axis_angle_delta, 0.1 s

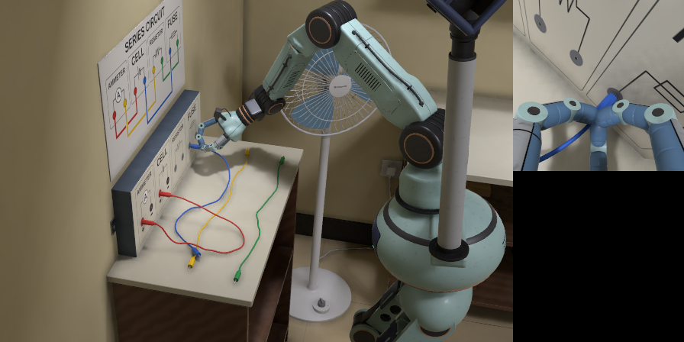R 619 -165 77, 75 32 -58, 36 -93 -5, 0, tips 0 -9 133, 4 3 130, -9 5 133. Base. Camera 86 1525 1122, 18 -82 -54, -97 -22 2

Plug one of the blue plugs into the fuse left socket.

position: 0.9 -0.1 -0.1; rotation: -0.31 -0.85 -0.42 0.1; gripper: 0.2; thumb: 0.0 1.4 -1.1; index: -1.5 -0.9 -1.3; middle: 1.8 -1.1 -1.6
base: 0.0 0.0 0.0
